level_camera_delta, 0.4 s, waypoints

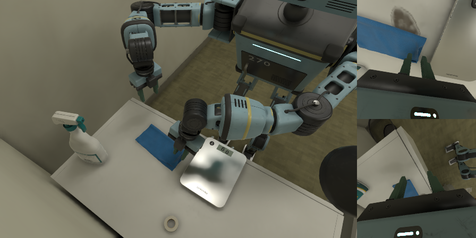R -119 617 554, 0 100 0, 76 0 65, 54. L 2 682 329, -21 97 -12, 78 9 -62, 24. Camera 1528, 0 82 58, 100 1 0

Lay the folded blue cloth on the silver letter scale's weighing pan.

R527510452500533501495 L568448498501499498504
